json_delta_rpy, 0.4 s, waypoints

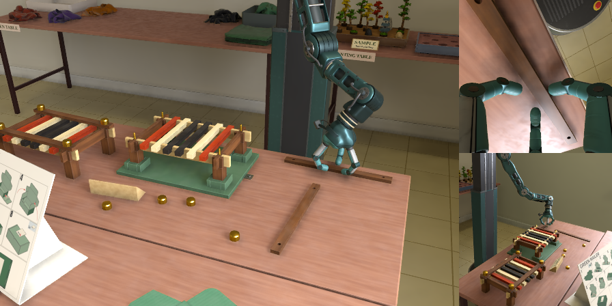R 406 241 753, 0 -1 -100, -47 88 0, 47, tips 0 -32 137, 28 16 136, -28 16 136. Base. Camera 1662 386 1466, -82 -32 -47, -36 93 0

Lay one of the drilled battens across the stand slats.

{"arm": {"position": {"x": -0.7, "y": 0.4, "z": -9.1}, "rotation": {"roll": 0.3, "pitch": -0.2, "yaw": 0.0}, "thumb": {"thumb_x": 0.0, "thumb_y": 0.1, "thumb_z": 0.7}, "index": {"index_x": 0.3, "index_y": 0.2, "index_z": -0.3}, "middle": {"middle_x": 0.2, "middle_y": -0.1, "middle_z": 0.1}}}
